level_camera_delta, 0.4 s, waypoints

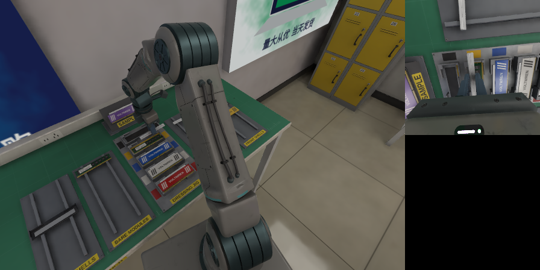R -210 612 560, 4 100 3, 64 0 -77, 13. Base. Camera 674, 0 76 65, 100 0 0

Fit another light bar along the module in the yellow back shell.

R462517480501500499495
